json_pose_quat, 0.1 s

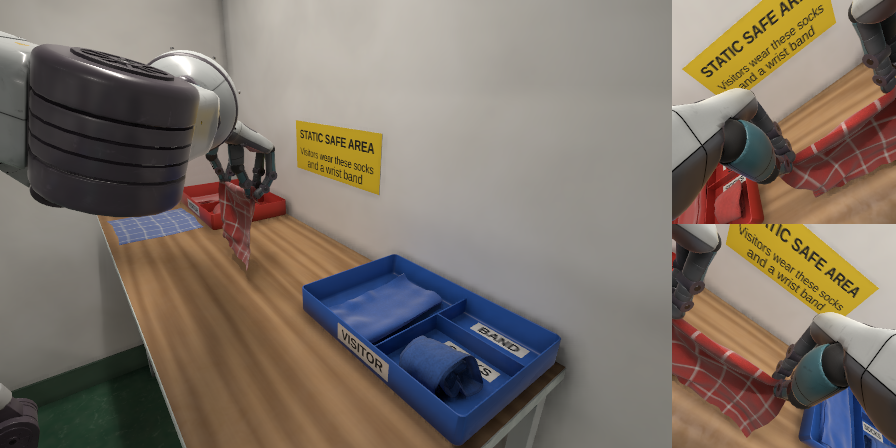R 636 -98 240, 0 0 -100, 100 7 0, 0, tips 22 48 153, 32 64 155, 5 58 153. L 639 91 238, -1 0 -100, -100 8 1, 0, tips 20 -50 153, 30 -59 154, 5 -62 154. Base. Camera 294 -886 477, 56 75 -36, 80 -59 1
{"right": {"position": [0.636, -0.098, 0.240], "rotation": [0.002, -0.683, -0.730, 0.000], "gripper": 0.000, "thumb": [0.022, 0.048, 0.153], "index": [0.032, 0.064, 0.155], "middle": [0.005, 0.058, 0.153]}, "left": {"position": [0.639, 0.091, 0.238], "rotation": [0.001, 0.679, -0.734, -0.003], "gripper": 0.000, "thumb": [0.020, -0.050, 0.153], "index": [0.030, -0.059, 0.154], "middle": [0.005, -0.062, 0.154]}, "base": [0.000, 0.000, 0.000]}

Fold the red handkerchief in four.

{"right": {"position": [0.643, -0.098, 0.234], "thumb": [0.026, 0.080, 0.139], "index": [0.028, 0.041, 0.144], "middle": [0.007, 0.050, 0.149]}, "left": {"position": [0.646, 0.090, 0.233], "thumb": [0.025, -0.081, 0.139], "index": [0.028, -0.039, 0.144], "middle": [0.007, -0.052, 0.149]}}
